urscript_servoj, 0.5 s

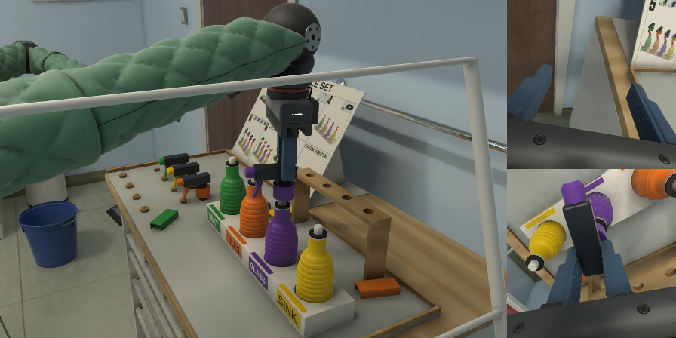R joints 103 44 -91 83 -82 99 -142, 885 -301 219, 0 0 -100, -4 100 0, 21. L joints 86 87 -94 137 19 -58 -99, 678 442 115, 91 10 -41, 11 -99 0, 78. Torso joints 570. Base. Camera 751 -969 498, 11 92 -38, 99 -12 0
servoj([1.7911, 0.7660, -1.5817, 1.4550, -1.4316, 1.7256, -2.4806]) # right
rq_move(207) # right
servoj([1.5091, 1.5148, -1.6452, 2.3929, 0.3289, -1.0079, -1.7312]) # left
rq_move(74) # left
set_torso([0.570])
set_base([0.000, 0.000, 0.0000])

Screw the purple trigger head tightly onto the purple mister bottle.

servoj([1.7749, 0.7653, -1.5805, 1.4695, -1.4362, 1.7082, -2.4592]) # right
rq_move(255) # right
set_base([0.000, 0.000, -0.0003])
